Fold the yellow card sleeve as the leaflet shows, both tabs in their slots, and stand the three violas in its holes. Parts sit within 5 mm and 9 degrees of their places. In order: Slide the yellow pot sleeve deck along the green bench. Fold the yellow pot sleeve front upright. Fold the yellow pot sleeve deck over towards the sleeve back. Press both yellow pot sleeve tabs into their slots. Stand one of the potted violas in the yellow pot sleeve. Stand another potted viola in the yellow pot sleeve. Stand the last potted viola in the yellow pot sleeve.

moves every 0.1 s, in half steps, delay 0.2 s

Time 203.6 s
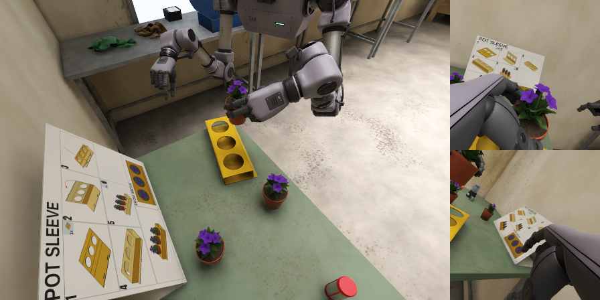C549 R440611416493587451488451414047t515504624i524588625m505543574r489540566l473537559e491634499 L502592371441559555571506570062t515493625i524415626m505417625r488458556l472460551e588621406

L461572565502518499500
L464568562500516500500
L468562554500514500500
L478544537499510498500
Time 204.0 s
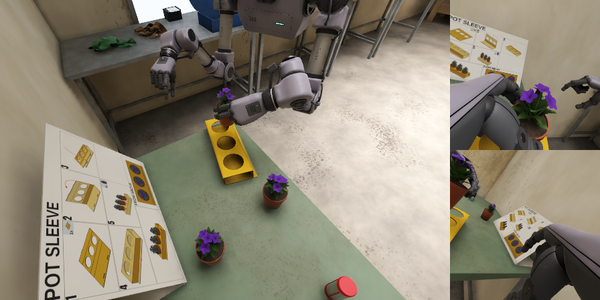C549 R440611416493587451488450414047t515504624i524588625m505543574r489540566l473537559e491634499 L494607386449558563580506560062t515493625i524415626m505417625r488458556l472460551e575630423

L487528522499506498500
L496512510t503485499r500499500
L499502503
hold
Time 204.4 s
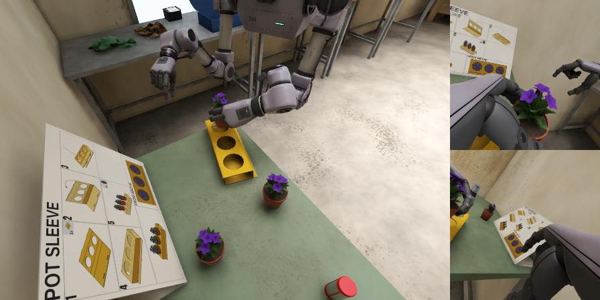C549 R440611416493587451488450414047t515504624i524588625m505543574r489540566l473537559e491634499 L490616394453559566584505554062t515493625i524415626m505417625r488458556l472460551e567632435

hold
hold
L494512496
L489524494
L492536497t500485499
